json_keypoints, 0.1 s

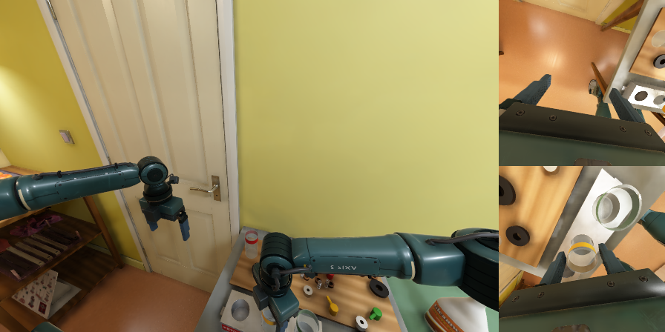R 343 44 89, 0 -1 -100, -71 -70 1, 61. L 403 379 191, 1 0 -100, 0 -100 0, 110. Base. Camera 117 28 586, 86 28 -42, 31 -95 0
{"right": {"points": [342.7, 44.8, 209.1, 371.8, 72.2, 88.8, 313.7, 15.3, 89.3]}, "left": {"points": [401.4, 378.9, 310.8, 402.8, 314.0, 190.7, 402.3, 444.0, 190.8]}, "base": [0.0, 0.0, 0.000]}

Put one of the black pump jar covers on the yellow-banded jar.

{"right": {"points": [342.8, 44.8, 211.1, 371.8, 72.2, 90.8, 313.7, 15.3, 91.3]}, "left": {"points": [410.7, 353.5, 311.8, 412.4, 308.6, 191.7, 411.2, 398.6, 191.8]}, "base": [-0.2, 0.0, 0.000]}
